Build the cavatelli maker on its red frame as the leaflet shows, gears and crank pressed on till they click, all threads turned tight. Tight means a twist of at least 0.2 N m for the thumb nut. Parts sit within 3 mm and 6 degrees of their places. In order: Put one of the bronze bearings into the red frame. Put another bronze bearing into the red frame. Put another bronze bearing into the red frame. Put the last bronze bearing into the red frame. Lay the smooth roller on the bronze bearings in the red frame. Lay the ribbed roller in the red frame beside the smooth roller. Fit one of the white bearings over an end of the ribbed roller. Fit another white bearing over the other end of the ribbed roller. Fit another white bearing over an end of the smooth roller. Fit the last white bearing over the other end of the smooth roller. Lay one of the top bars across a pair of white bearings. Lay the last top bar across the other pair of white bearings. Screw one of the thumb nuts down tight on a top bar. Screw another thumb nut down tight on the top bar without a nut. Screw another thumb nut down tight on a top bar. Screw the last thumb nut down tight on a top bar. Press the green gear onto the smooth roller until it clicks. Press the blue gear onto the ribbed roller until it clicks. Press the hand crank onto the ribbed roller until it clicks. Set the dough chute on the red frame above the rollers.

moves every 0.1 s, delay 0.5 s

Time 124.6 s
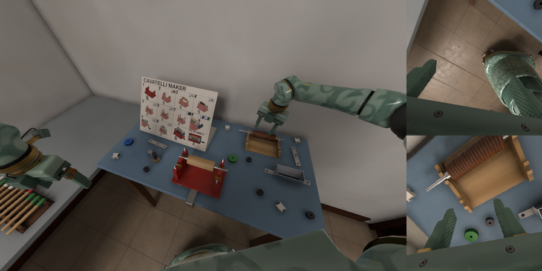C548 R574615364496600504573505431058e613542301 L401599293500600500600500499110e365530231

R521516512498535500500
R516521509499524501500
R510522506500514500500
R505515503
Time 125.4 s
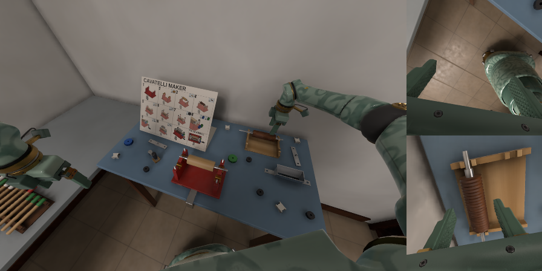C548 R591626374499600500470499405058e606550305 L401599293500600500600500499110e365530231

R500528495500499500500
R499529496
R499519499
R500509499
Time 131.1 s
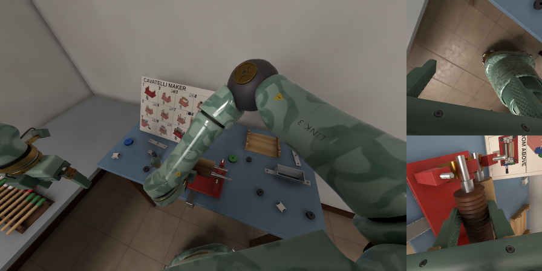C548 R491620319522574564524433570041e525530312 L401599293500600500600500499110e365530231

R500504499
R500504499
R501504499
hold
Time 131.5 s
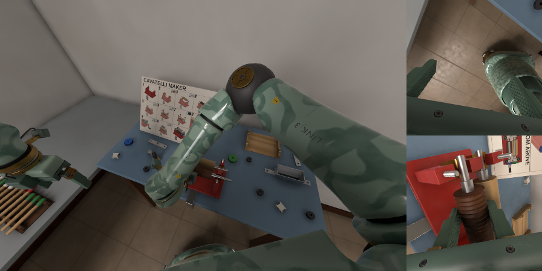C548 R491622319523574564524433570041e525532312 L401599293500600500600500499110e365530231

hold
R500500500501500501510
R500500500501500501508
R500499499500500500500 L500500501500501500500
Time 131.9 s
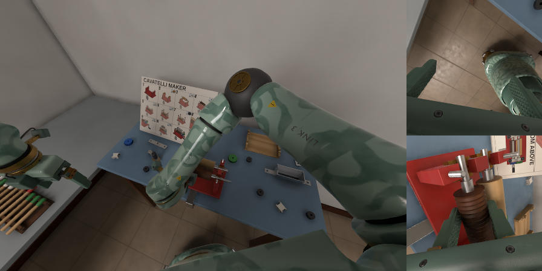C548 R491625319523574564524433570041e524534311 L401599293500600500600500499110e365530231

R498489491 L498505511500505500500
R499477483499501501500 L496510524501510500481
R516471486493505503500 L493516536501522500500
R538470496487509505500 L492519544501534501461
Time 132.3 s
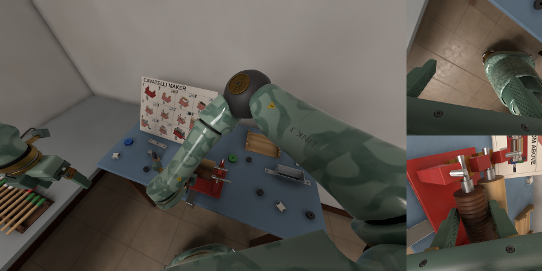C548 R491625319523573564523432570051e524534311 L401599293500600500600500499110e365530231

R552472505483511508500 L492520548501540501500
R556475508481513509500 L492521549501541501475
R556478509481514510500 L491521548501541501500
R556479509482514511500 L490522547501541501500
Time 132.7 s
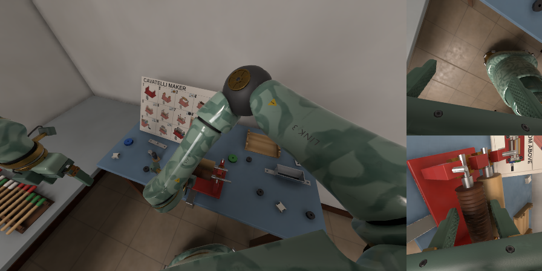C548 R491621315523574563524433570049e523531311 L401601298500600500600500491105e366529236

R556480510483513512500 L491522547501541501500
R556482510484513513500 L491523546501541500500
R552485510486512513500 L491524541501536500500
R546489510488511511500 L493525533502528501500
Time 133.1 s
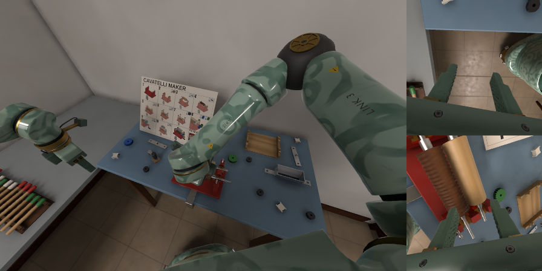C548 R509609315522588542541453578049e553522319 L397610317500600500581500442040e372529253

R537494509492507507500 L495524520502517501500
R527499506496504503500 L497522508501508501500
R515501503 L498513502
R506501501
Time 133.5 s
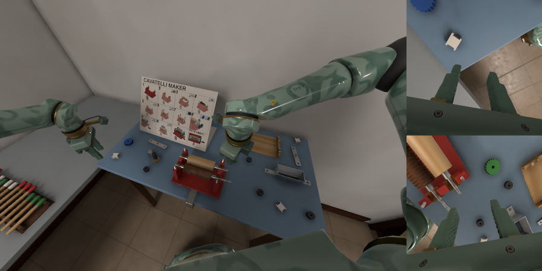C548 R533601320511598514562482576049e596521311 L394620337500600499534499406040e383536271

R501500500500500500500
hold
L500500500
hold
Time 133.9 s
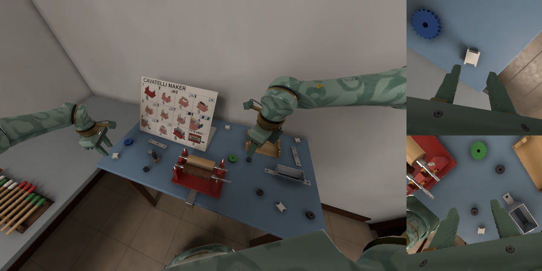C548 R549598323500600501571500570049e615525297 L392630347500600500506500400040e392545280

L500501500
L503512501500501500500
L506524503500502500500
L505525503500502500500
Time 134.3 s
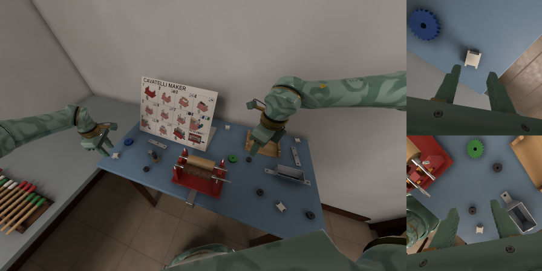C548 R551598323500600500572500570049e617525296 L392631347500600500506500400040e393546280

L502518502
L500510500
L500505499500500500460
hold
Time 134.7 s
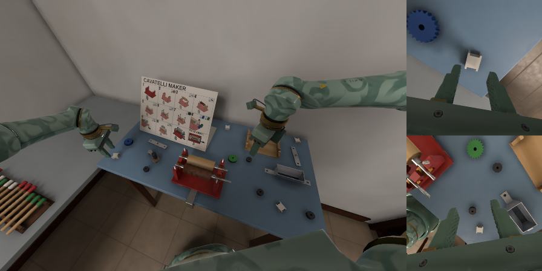C548 R551598323500600500572500570049e617525297 L393635348500600500505500400040e394548281

hold
hold
L500498500
L503486499500501500500
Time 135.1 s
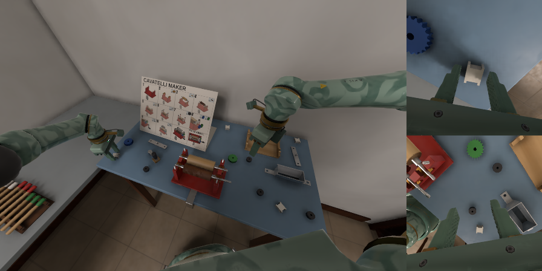C548 R551598323500600500572500570049e617525297 L394642348500600500504500400040e399554283

L508471498500504500500
L523464494500514500500
L540465489500526500500
L552470486500535500500e493468498
L556475485499539499500
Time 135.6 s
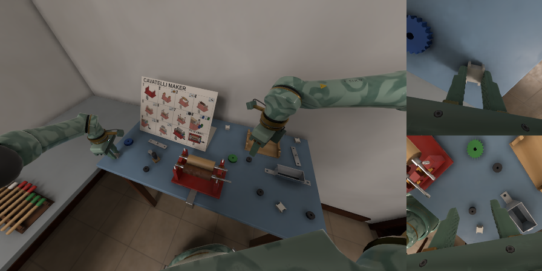C548 R551598323500600500572500570049e617525297 L394641348500600500504500400022e399555283

L558478485499541499500
L560480484500541500500
L561482484500541500500
L560484484500541500500
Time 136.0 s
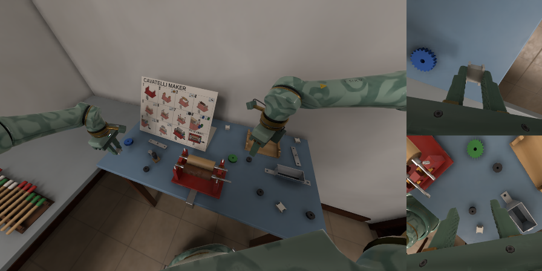C548 R551598323500600500572500570049e617525297 L406627345499600501477501403022e392543280

L560485484500541500500
L561486484500541500500
L561487483499540500500
L559489484500539500500
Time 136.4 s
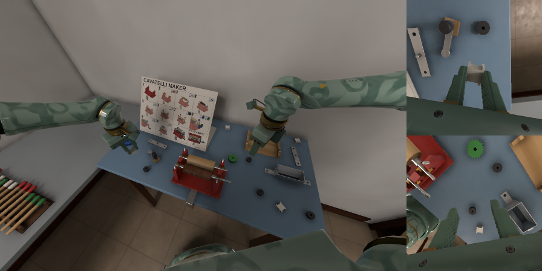C548 R551598323500600500572500570049e617525297 L430619338500600501427500432022e394533282

L555493485500534499500
L548498486500526499500
L533508490500515500500
L517516495500506500500
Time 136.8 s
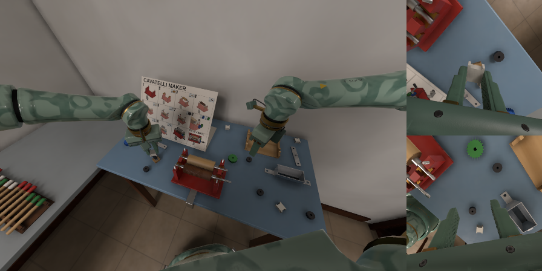C548 R551598323500600500572500570049e617525297 L455613331499600501401500486022e403527287

L505513498500502499500
hold
hold
hold
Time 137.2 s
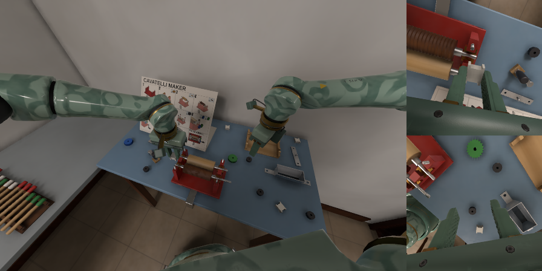C548 R551598323500600500572500570049e616525297 L476611324500600500405500530022e416524293

L500500500
L499502499499500502500
L498503497498500503500
L497504496497500504500
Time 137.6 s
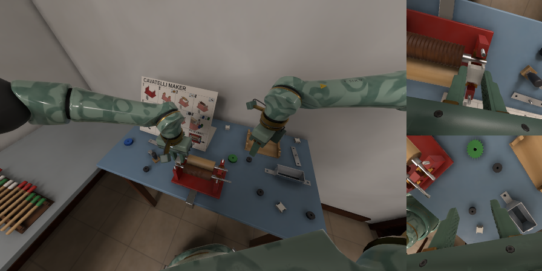C548 R551598323500600500572500570049e617525297 L479615324500600500406500533022e420528295

L496504496497500504500
L497504496498500504500
L499504498
L499504499
L499503501
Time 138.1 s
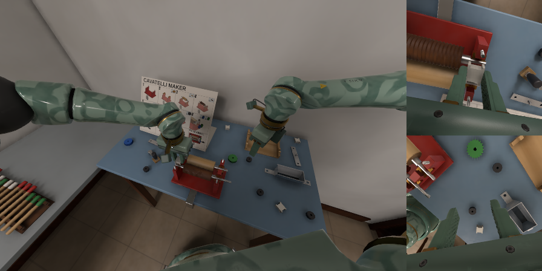C548 R551598323500600500572500570049e617525297 L478616323498600499406499533022e421528295

L499502502
L499502503
L498503503
L499502502502500498500
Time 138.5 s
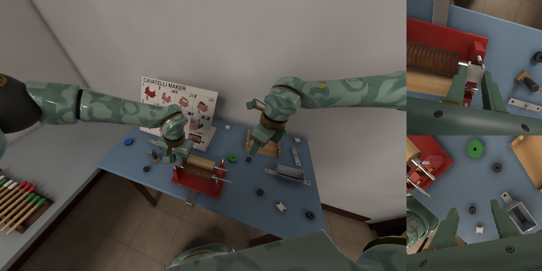C548 R551598323500600500572500570049e616525297 L477618322493600496406495533022e423528296

L499503502503500496500
L499504501503500497500
L499505501503499498500
L499506500502499498500
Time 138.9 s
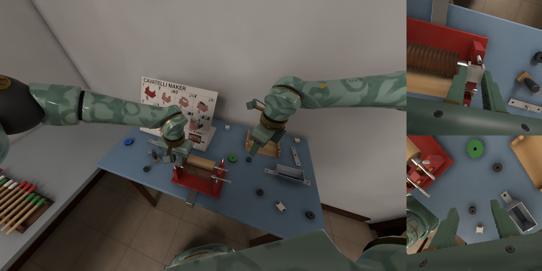C548 R551598323500600500572500570049e616525297 L477619323493600495406495533022e424529296

L499505500
L499504500501500499500
hold
hold
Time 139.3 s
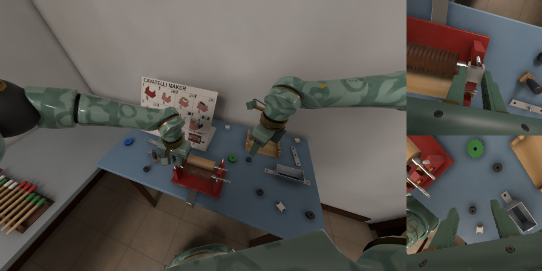C548 R551598323500600500572500570049e617525297 L477620323497600498406498534022e421530296

L500500500
hold
hold
hold
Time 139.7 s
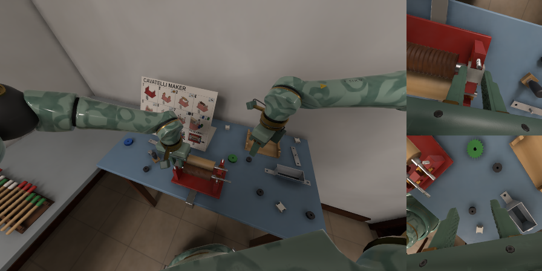C548 R551598323500600500572500570049e616525297 L477622323499600500406500533022e419531295

L500500500500500500510
L500500500500500500505
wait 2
R500500500 L500499499
R498504511501502500500 L500490499
R494510526501505501497 L499477499
